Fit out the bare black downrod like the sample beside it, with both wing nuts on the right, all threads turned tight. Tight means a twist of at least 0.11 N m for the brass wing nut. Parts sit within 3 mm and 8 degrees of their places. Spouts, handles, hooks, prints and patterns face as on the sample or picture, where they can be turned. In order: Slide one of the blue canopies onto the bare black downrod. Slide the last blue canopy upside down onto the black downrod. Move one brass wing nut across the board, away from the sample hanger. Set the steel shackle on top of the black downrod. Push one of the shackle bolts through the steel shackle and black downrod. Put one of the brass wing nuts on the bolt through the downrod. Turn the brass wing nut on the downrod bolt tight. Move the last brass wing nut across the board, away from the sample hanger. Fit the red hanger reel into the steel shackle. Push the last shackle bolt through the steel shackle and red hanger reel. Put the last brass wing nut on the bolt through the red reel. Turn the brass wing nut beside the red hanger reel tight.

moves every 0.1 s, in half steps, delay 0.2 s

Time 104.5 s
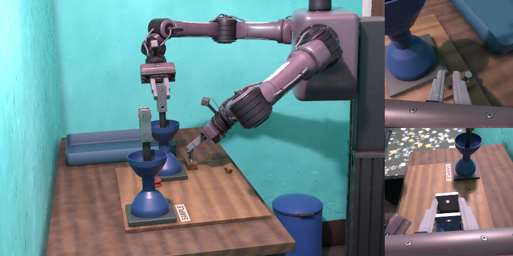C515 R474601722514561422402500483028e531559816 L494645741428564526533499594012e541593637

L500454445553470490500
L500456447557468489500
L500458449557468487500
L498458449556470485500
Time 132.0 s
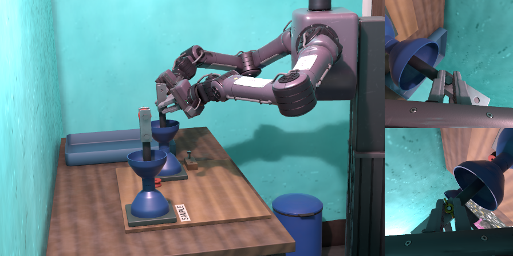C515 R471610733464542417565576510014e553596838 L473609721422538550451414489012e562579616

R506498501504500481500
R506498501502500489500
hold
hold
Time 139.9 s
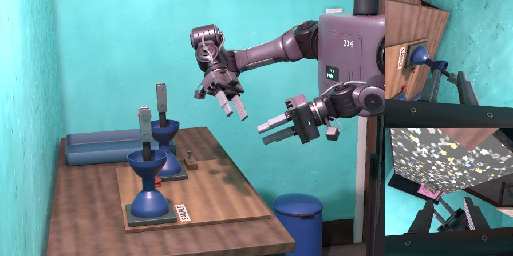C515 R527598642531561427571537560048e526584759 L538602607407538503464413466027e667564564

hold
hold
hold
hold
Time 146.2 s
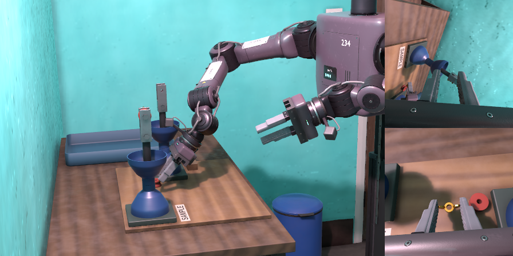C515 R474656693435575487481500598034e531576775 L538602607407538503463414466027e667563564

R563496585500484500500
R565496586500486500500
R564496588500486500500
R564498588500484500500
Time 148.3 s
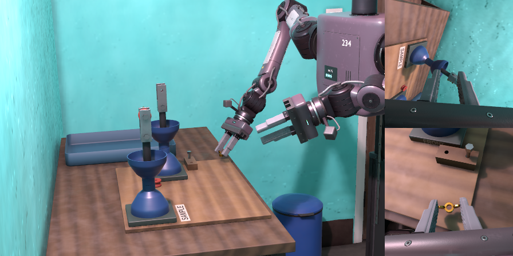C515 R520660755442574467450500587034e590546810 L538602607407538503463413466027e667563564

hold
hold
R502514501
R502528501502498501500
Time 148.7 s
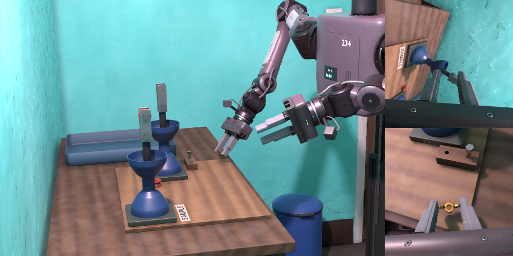C515 R520659755442574467450500587034e590546810 L538602607407538503463414466027e667563564

R501526503
R501516503
R504508501
hold
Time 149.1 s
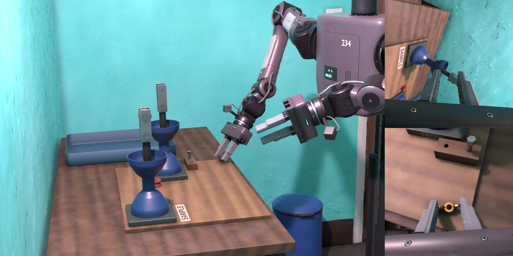C515 R519665755442575467450500586034e586549810 L537602607407538503463414466027e667563564

hold
hold
R503500499500500500514
hold
hold
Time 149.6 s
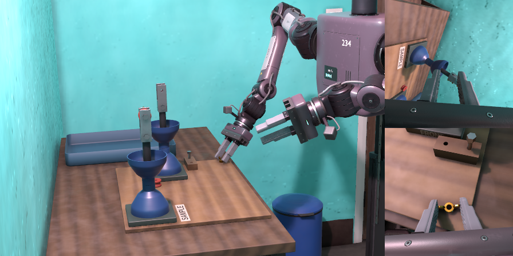C515 R520665755442575467450500586034e585549810 L538602607407538503463414466027e667563564

hold
R500498500
hold
R504496501
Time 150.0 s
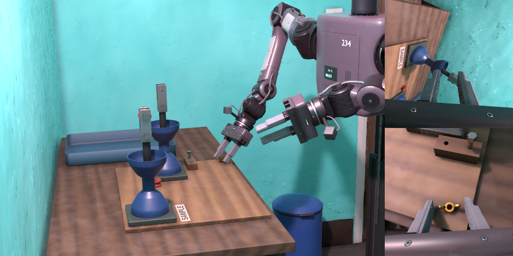C515 R520665755442575467450500586048e585549810 L537602607407538503463414466027e667563564

R515482507
R521466507
R507466492501504498500
R486476472500510494500e508506501
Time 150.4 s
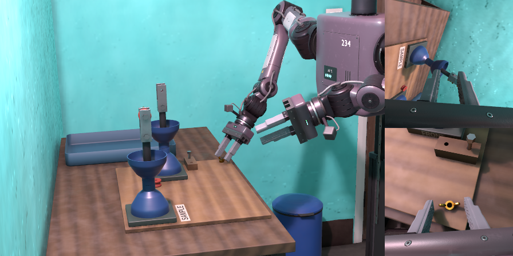C515 R522661756442575467450500586048e589546810 L537602607407538503463414466027e667563564

R463484452496524486500
R449488437497538478500
R449490437497546476500
R451488442497550478500
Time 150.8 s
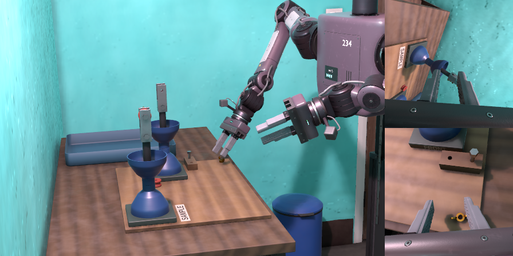C515 R515658746446580475466506594048e585551810 L538602607407538503464414466027e667564564

R454488447498550480500
R458488449499550483500
R456488448501552484500
R451488444503556484500
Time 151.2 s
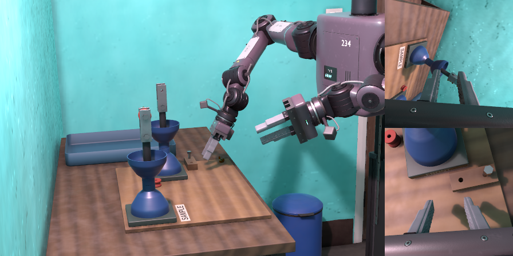C515 R504655733452588493504510599048e561562804 L537602607407538503463414466027e667563564

R449486437504560487500e359522375
R449486435506564489500e376498357
R450486434507566492500e394468344
R452486434508566494500e417436326
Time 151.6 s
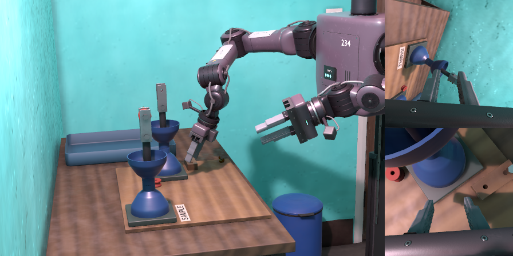C515 R491652719462592514548506588048e532567779 L537602607408538503463414466027e667563564

R447482437511566497500e445426318
R445480436512562502500e472450319
R449484435511554504500e497472327
R453500449507536504500e510496358
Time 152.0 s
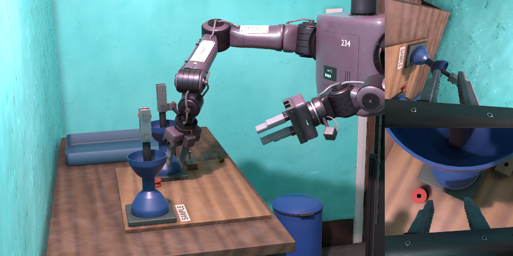C515 R479649705477590536584499554048e519554740 L538602606407538503463414465027e667563564

R454516466503518505500e514518397
R469530492501508503500
R484534510
R496524513
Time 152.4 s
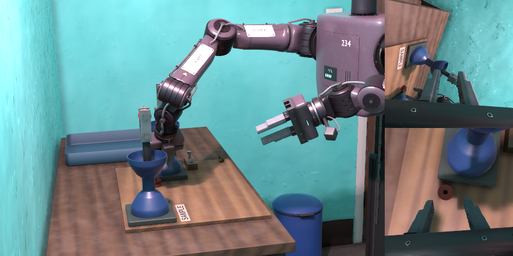C515 R469651696483588544593500537048e521556718 L538602606407538503464414465027e667563564

R500508506
hold
hold
R503498503
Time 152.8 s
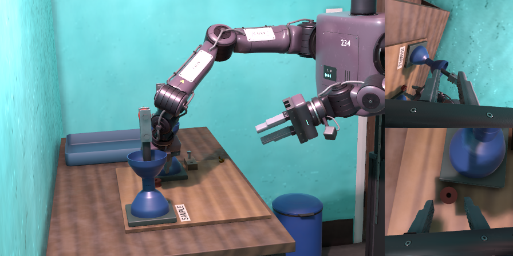C515 R468655698483588544593500537048e521558717 L538602607407538503463414466027e667563564

hold
R499506508
R495524515
R493536521498498499500
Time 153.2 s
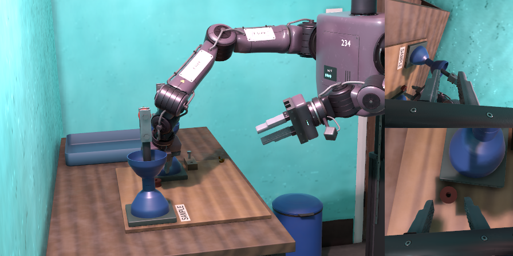C515 R468655698483588544593500537048e521558718 L538602606407538503463414465027e667563564

R495538522
R496532520
R497524516
R499514510
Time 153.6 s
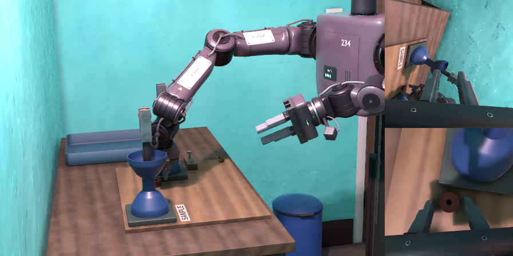C515 R467663702483589543592500538048e521563719 L538602607407538503463414465027e667563564

hold
R501500503
hold
hold
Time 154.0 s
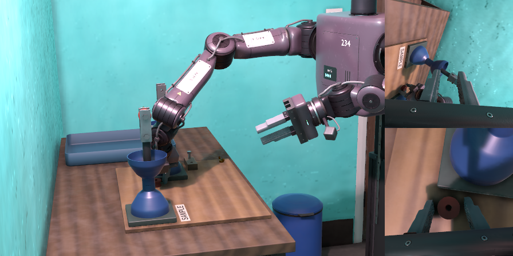C515 R466665703483589543592500538048e521564719 L538602606407538503464414465027e667563564

hold
R503498503
R503498505
R503498505
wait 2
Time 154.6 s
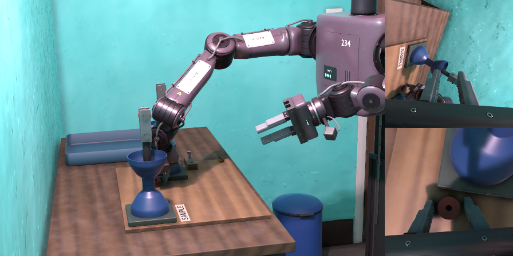C515 R466665703483589543592500538048e521564720 L538602606407538503463414465027e667563564

R501498503500500500473
hold
R503500503
hold
hold
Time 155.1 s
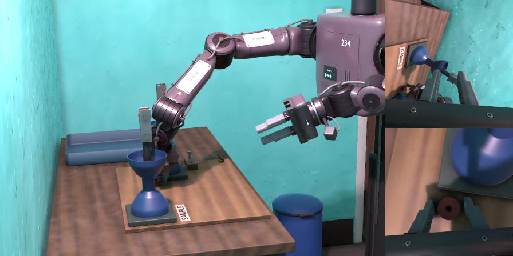C515 R466665703483589543592500538033e521564719 L538602606407538503463414465027e667563564

hold
R501496503
R504476501
R509454499
R528450484498486499500
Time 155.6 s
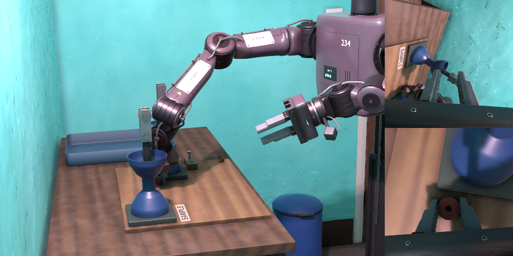C515 R466664703483589543592500538033e520563720 L538602606407538503463414465027e667563564

R551458466495470496500
R563466455494454494500e500450527
R566474450494442494500e502454526
R567476448495436496500e504458527
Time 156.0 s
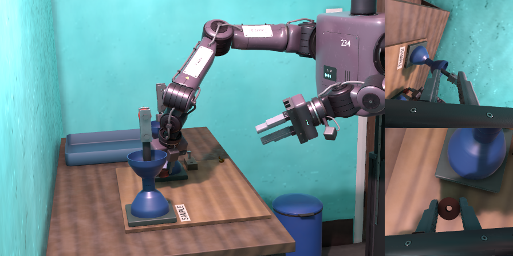C515 R476654696476590536582499557033e520552727 L538602607407538503463414466027e668563564

R567476448496434499500e505466518
R566476450497434501500e506466513
R566476450501434504500
R566476450502438507500
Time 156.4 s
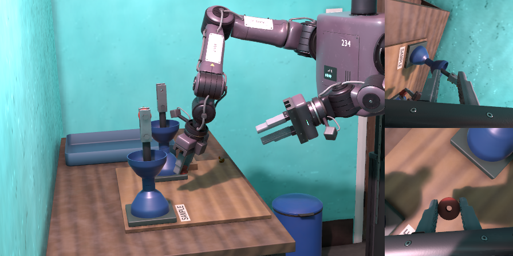C515 R490649684463591517543501590033e521543732 L538602606407538503464414465027e667563564

R565476449502442507500
R553480460502460507500
R538486474501482504500
R521492488500494500500
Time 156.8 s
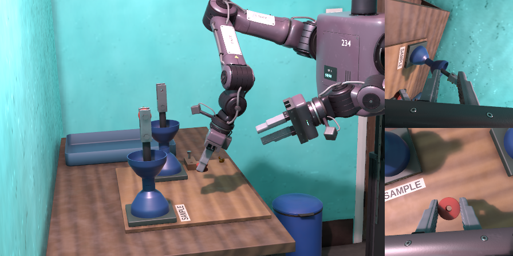C515 R504644673454589502503500600033e522538729 L538602606407538503464414465027e667563564

hold
R501500503500500500500
hold
hold
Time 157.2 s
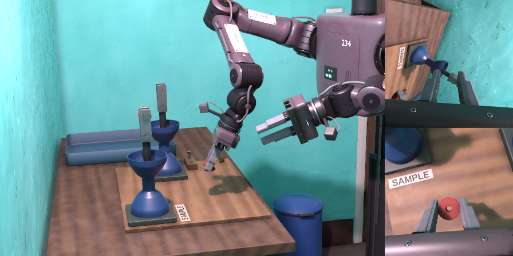C515 R507643671453588500500500600033e523537728 L538602606407538503463414465027e667563564

B499496500
B497488500
R500498506 B494479500
B491470500
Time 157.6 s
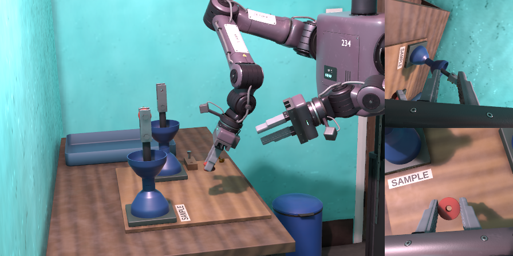C515 R506643673453588501500499600033e522537730 L537602607407538504464414465027e667563566

B489462499
B487455499
B485449499
B484444499
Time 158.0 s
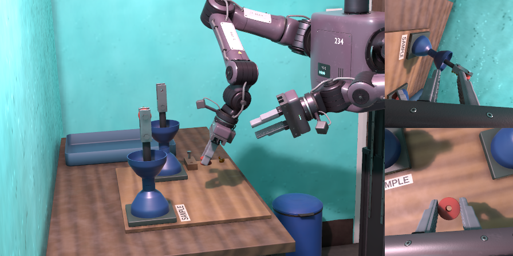C515 R504643691453588501501500600033e520537748 L535602626407538504463413466027e664563583

B483440499
B482438499
B482436499
B482436499
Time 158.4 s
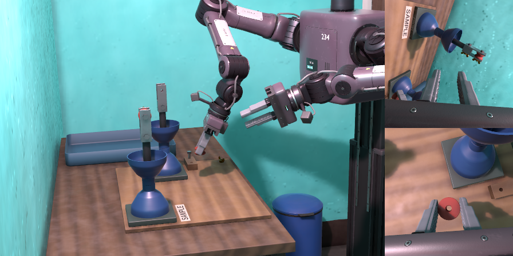C515 R499643718453588501501499600033e516537775 L530602653407538504463414466027e659563610

B482438500
B482440500
B484443499
B485448499
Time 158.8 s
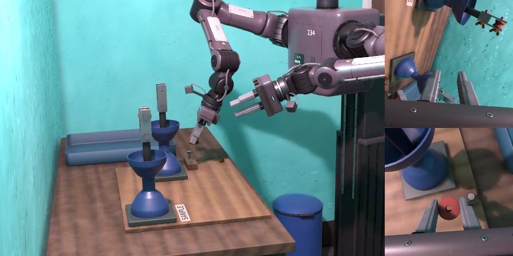C515 R495643748453588501501500600033e512537804 L526602683407538504463414466027e655563639

B487454499
B489461499
B491468500
B493476500
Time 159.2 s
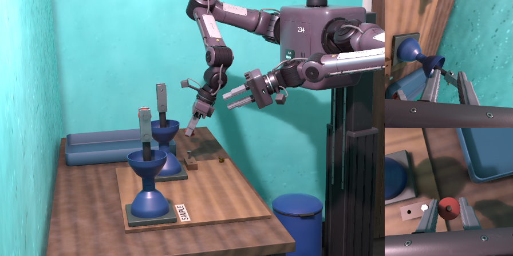C515 R491643770453588501501500600033e508537826 L522602705408538504463413466027e651563661

B496485500
hold
hold
hold
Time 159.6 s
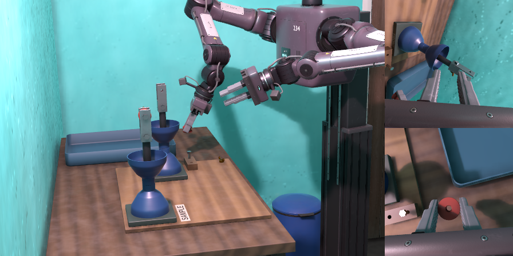C515 R490643778453588501501500600033e507537833 L521602713408538504463413466027e650563668

hold
hold
hold
hold
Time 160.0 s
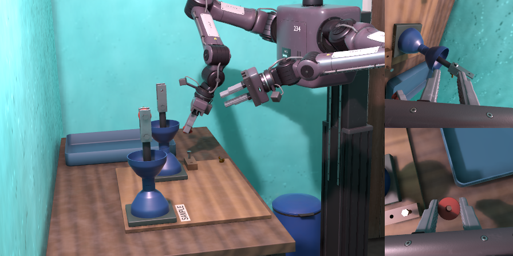C515 R491643776453588501501499600033e507537833 L521602711407538504463414466027e650563668

hold
hold
R497480489496502499500 L495514517490506499500
R491458476489506496500 L489530534478512497500
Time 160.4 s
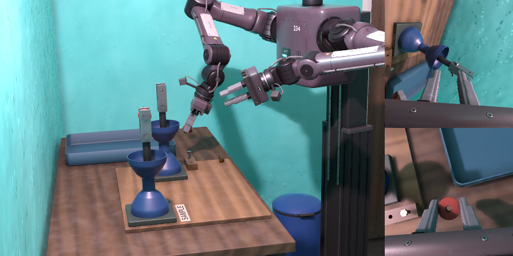C515 R491643777453588501501499600033e507537833 L521602712407538504463414466027e650563668

R485444466471516491500 L488536538463520497500
R486436458456524486500 L489534536451528495500
R488434457452528481500 L489532536447532494500
R488436459451530476500 L489532534447534496500
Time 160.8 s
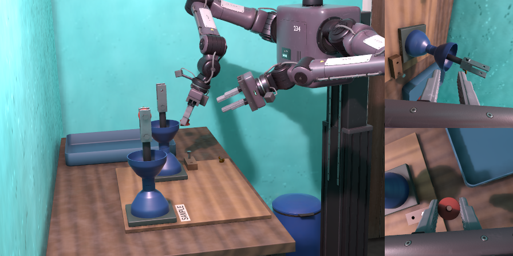C515 R488632769458590488513519597033e508535843 L518610719409542508458409496027e643571667

R486438456450530472500e505510564 L492532533447536496500
R488438457453530471500 L490532532448536499500
R488436457454528467500 L490532532448536499500
R490436457455528463500 L492534533450538499500
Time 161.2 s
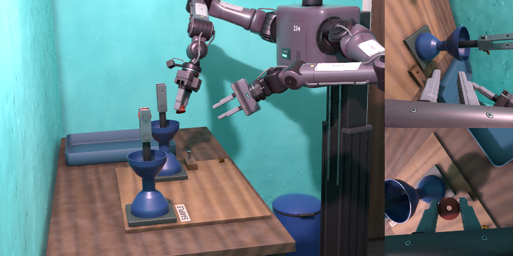C515 R485618759471588462542547578033e509537857 L515617726413548513461419543027e635578666

R490436459458526460500 L492532533449540501500
R490436459461524458500 L492532533449540501500
R490434457464524455500 L491532531451540502500
R490434457464522453500 L492532531453542502500e456510505
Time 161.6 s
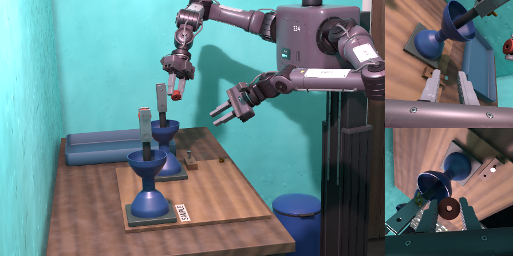C515 R482603749487578439571550550033e509543864 L513625733418555518480443580027e627583667

R490436457465520451500 L492532531453542502500
R488438459468518448500 L490532532455542505500
R488440457472516447500e489524476 L489534534456544505500
R488448452474512450500e488522471 L487536534458544506500
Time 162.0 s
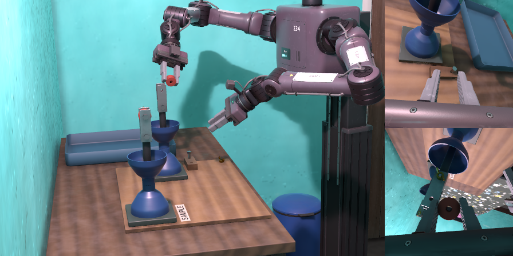C515 R479589739503562422592528526033e508549864 L510632740424560523510476597027e618586668

R485470447481508461500 L476546537469532505500
R480494450489504474500 L465552537483518501500
R486516464493502487500 L466544529494508500500
R495528484497502497500 L474528517
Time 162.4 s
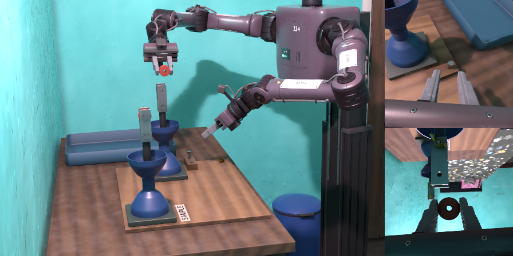C515 R475582728515548413598501518033e505553855 L505643748428564527535499594027e607591672

R503518497 L489512509
hold
hold
hold
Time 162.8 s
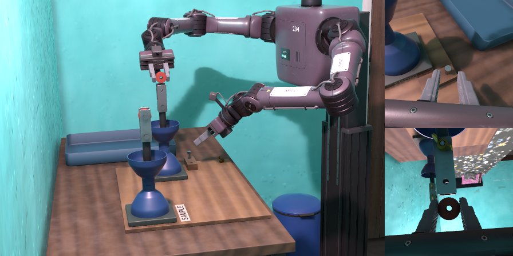C515 R474587726515546412599500517033e504556854 L501647750428564527535500594027e603594674

R500500500 L501500498
hold
L500500500
L501500498
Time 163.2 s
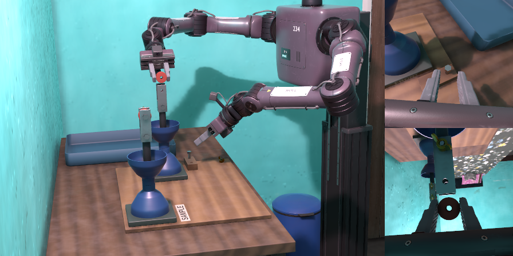C515 R474587726515546413599500517033e504556854 L501647750428564527535500594027e603594674

hold
hold
hold
R501506503502498501500 L486512506
R501512503502496501500 L471524512
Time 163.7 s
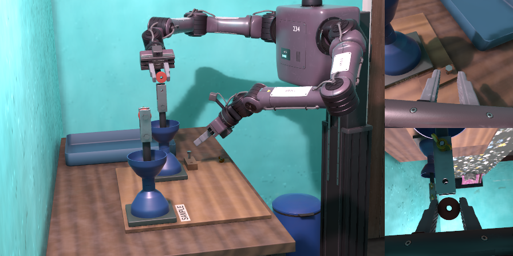C515 R474587726515546413599500517033e504556854 L500647750428564527535500594027e603594674

R499516502 L469528513
R499518502 L471526512497500501500
R503522503 L480518511
R504524501 L489512507
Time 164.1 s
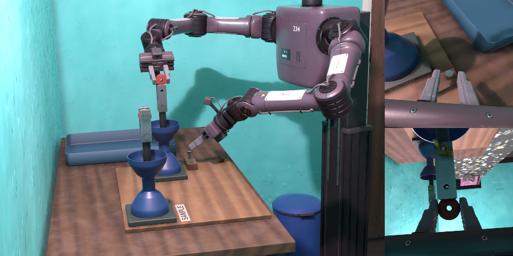C515 R473590726516547413598500518033e504557853 L494652752428564527535500594027e598597679

R504526501 L497506503
R504524501
R502514501
hold
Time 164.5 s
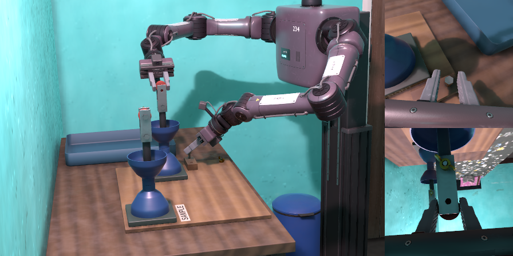C515 R474596726516547413598500518033e504560853 L492655753428564527535501594027e596598680

hold
R504498501
hold
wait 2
L504498501
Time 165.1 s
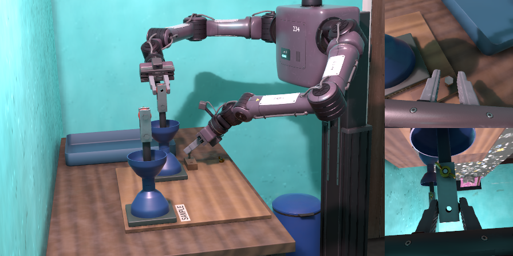C515 R473597726516547413598500518033e504560853 L492655753428564527535501594027e596598680

hold
hold
L502498501
hold
L502498501500500500473
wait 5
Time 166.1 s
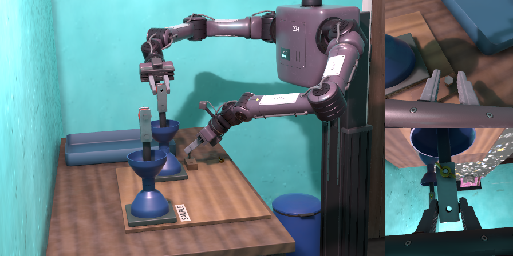C515 R473597726516547413598500518033e504560853 L492655753428564527535501594023e596598680

hold
hold
L502486501
L502462501
L503442490502498501500
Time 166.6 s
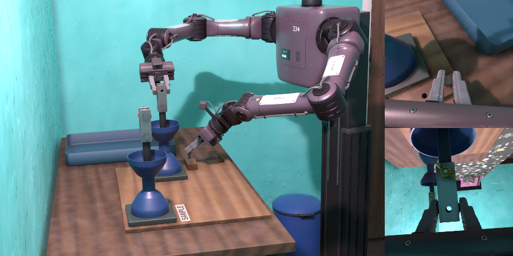C515 R473597726516547413598500518033e504560853 L492654753428564527535501594012e596598680

L506428473506494500500
L512430454521488498500
L515434440540478498500
L516442434553472498500
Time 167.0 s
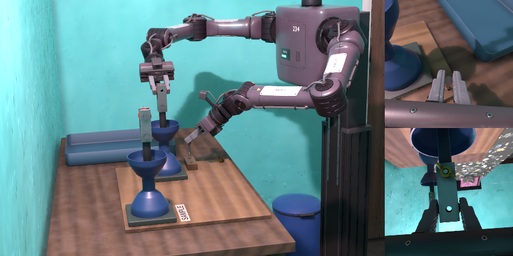C515 R473597726516547413598500518033e504560853 L493641749427563527532496595012e600593675

L514442435558470497500
L506444441558472495500e554478481
L498444445559474493500
L490444445561476492500
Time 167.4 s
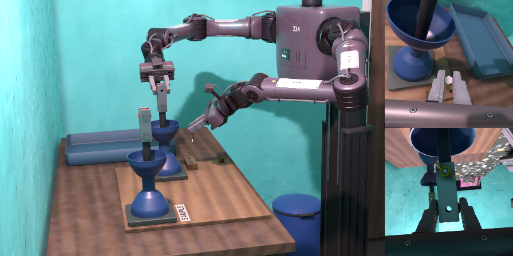C515 R474597726516547413598500518033e504560853 L495628734422553535511457590012e615588669

L483446447562478490500
L476446449562480490500
L469446453562482490500
L462444455562484488500
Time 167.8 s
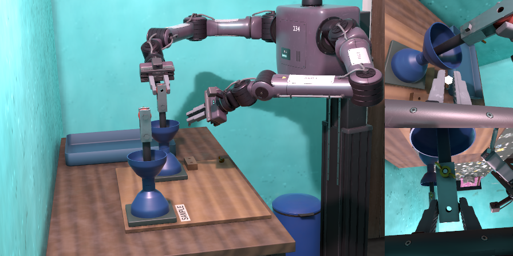C515 R474597726516547413598500518033e504560853 L492616722419540543493421561012e621586668

L457442457563486486500
L454444460557488486500
L453446462545492489500
L461456477531494493500
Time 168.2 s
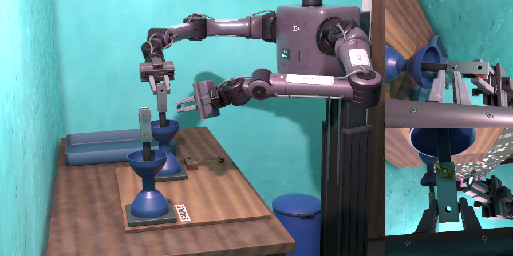C515 R474597726516547413598500518033e504560853 L483604711417526549479403515012e616589669

L474472502
L487484515
L496494511500500500500
hold
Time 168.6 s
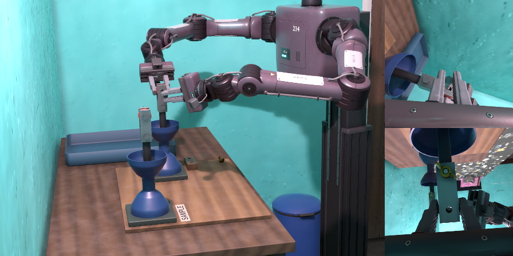C515 R473597726516547413598500518033e504560853 L475596708416520551474403496012e610589671

hold
hold
L503498505
L501498509
